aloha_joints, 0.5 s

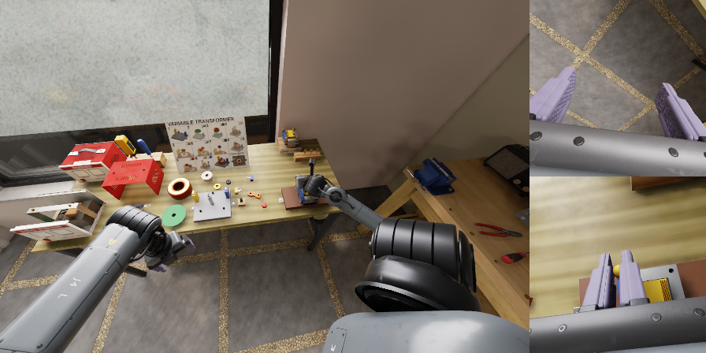R joints -38 28 30 117 -7 -56 -122, 334 -613 974, 48 -56 -68, -77 -64 0, 12. L joints 97 -5 -119 67 -65 18 -35, 533 -39 1030, 1 -1 -100, -33 -94 1, 94. Torso joints 545. Base. Head -58 52. Camera 200 -64 1671, 33 -52 -79, -85 -53 0
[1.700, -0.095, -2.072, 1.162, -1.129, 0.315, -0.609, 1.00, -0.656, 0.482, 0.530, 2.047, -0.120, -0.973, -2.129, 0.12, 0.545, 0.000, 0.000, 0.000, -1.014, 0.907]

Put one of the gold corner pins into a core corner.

[1.700, -0.095, -2.072, 1.162, -1.128, 0.315, -0.609, 1.00, -0.659, 0.492, 0.494, 2.017, -0.069, -0.948, -2.145, 0.00, 0.545, 0.000, 0.000, 0.000, -1.013, 0.907]
